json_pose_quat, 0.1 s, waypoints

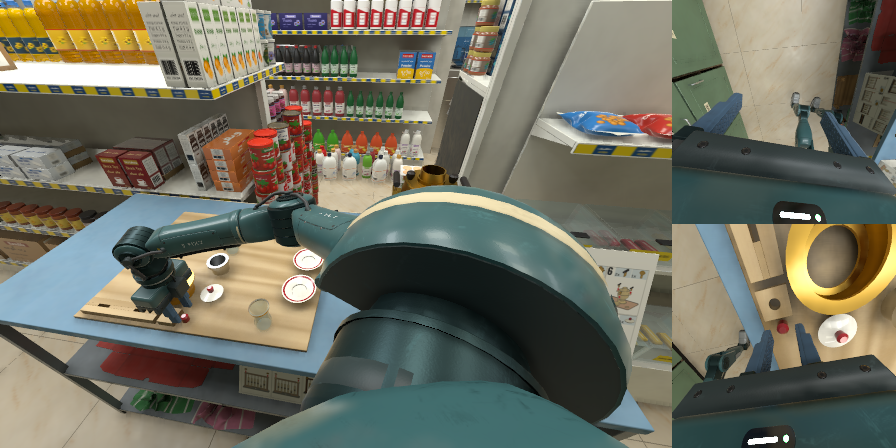R 557 -220 848, 0 0 -100, 31 -95 0, 32. L 452 369 1133, 0 0 -100, 0 -100 0, 110. Base. Head -63 38. Camera 69 -77 1383, 36 -70 -62, -89 -46 0
{"right": {"position": [0.557, -0.220, 0.848], "rotation": [0.002, 0.988, 0.156, 0.000], "gripper": 0.032}, "left": {"position": [0.452, 0.369, 1.133], "rotation": [0.000, -1.000, 0.000, 0.000], "gripper": 0.110}, "base": [0.000, 0.000, 0.000], "head": [-1.098, 0.663]}

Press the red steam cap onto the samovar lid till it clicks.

{"right": {"position": [0.557, -0.220, 0.830], "rotation": [0.002, 0.989, 0.149, 0.001]}, "left": {"position": [0.452, 0.370, 1.133]}, "head": [-1.096, 0.663]}
